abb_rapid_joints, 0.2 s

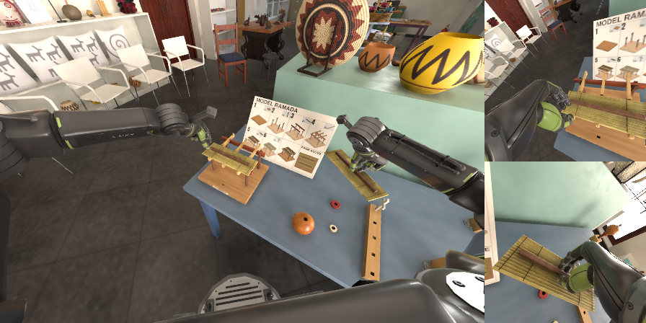R joints 48 72 -50 107 44 -108 109, 422 -485 959, -1 1 -100, 10 -100 -1, 7, tips 15 34 124, 24 55 126, 6 56 125, -10 42 56, -22 42 51. L joints 101 29 -110 93 -116 49 -96, 586 54 1003, 1 -26 -97, -100 -1 -1, 16, tips 15 -32 124, 23 -63 125, 7 -62 125, -10 -40 66, -22 -39 59. Torso joints 454. Base. Head -8 48. Camera 102 -13 1421, 66 -9 -74, -14 -99 0
T_ROB_R: MoveAbsJ [48.0,71.6,-50.0,107.3,43.7,-107.6,109.0], vmax, fine, tool0;
T_ROB_R: g_MoveTo 6.9;
T_ROB_R: Set_thumb [14.6,33.8,124.1];
T_ROB_R: Set_index [24.1,55.0,125.8];
T_ROB_R: Set_middle [5.7,56.5,125.2];
T_ROB_R: Set_ring [-9.9,42.3,55.9];
T_ROB_R: Set_little [-21.8,42.0,50.6];
T_ROB_L: MoveAbsJ [101.2,29.3,-110.2,93.1,-116.0,49.2,-96.0], vmax, fine, tool0;
T_ROB_L: g_MoveTo 15.7;
T_ROB_L: Set_thumb [15.3,-31.7,124.2];
T_ROB_L: Set_index [23.4,-62.6,124.9];
T_ROB_L: Set_middle [6.8,-62.3,125.2];
T_ROB_L: Set_ring [-9.7,-39.8,66.1];
T_ROB_L: Set_little [-21.7,-38.9,59.3];
Set_torso [453.9];
Set_base [0.0,0.0,0.0];
Set_head [-8.1,47.7];

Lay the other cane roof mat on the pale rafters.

T_ROB_R: MoveAbsJ [52.4,64.0,-52.2,107.3,40.9,-111.6,107.0], vmax, fine, tool0;
T_ROB_R: g_MoveTo 0.0;
T_ROB_R: Set_thumb [17.1,50.9,118.5];
T_ROB_R: Set_index [22.0,45.6,122.7];
T_ROB_R: Set_middle [5.3,49.5,122.4];
T_ROB_R: Set_ring [-10.4,41.8,56.5];
T_ROB_R: Set_little [-21.4,42.0,50.5];
T_ROB_L: MoveAbsJ [101.6,31.6,-110.5,95.6,-116.5,49.2,-95.9], vmax, fine, tool0;
T_ROB_L: Set_thumb [15.4,-32.2,124.2];
T_ROB_L: Set_middle [6.7,-62.4,125.2];
T_ROB_L: Set_little [-21.2,-39.0,58.5];
Set_base [0.0,0.1,0.0];
